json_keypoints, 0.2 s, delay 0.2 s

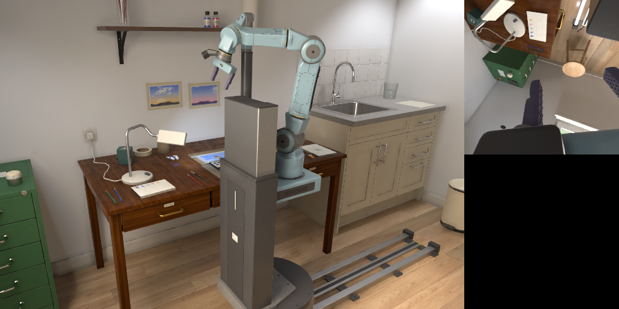R -244 159 546, -31 29 -91, 27 -89 -37, 72. Base. Camera -977 -1189 731, 49 81 -33, 85 -52 1
{"arm": {"points": [-207.5, 124.2, 655.0, -256.9, 199.4, 563.3, -231.9, 117.7, 529.0]}, "base": [0.0, 0.0, 0.000]}

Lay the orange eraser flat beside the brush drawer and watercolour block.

{"arm": {"points": [-125.8, 37.7, 679.7, -181.2, 131.2, 611.0, -141.2, 69.2, 556.1]}}
